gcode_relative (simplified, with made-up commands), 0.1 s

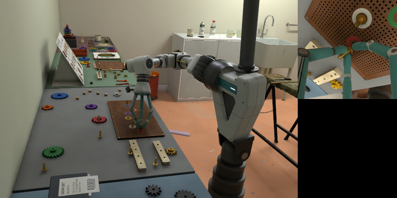R 343 -258 39, 16 43 -89, -97 -11 -22, 11, tips 0 -7 199, 15 8 200, -10 6 200. Base. Camera 741 794 625, -35 -86 -37, -93 36 6

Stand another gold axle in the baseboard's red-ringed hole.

G91 G1 X-0.2 Y0.1 Z-2.7 A-0.1 B-0.3 C-0.1 S0.0
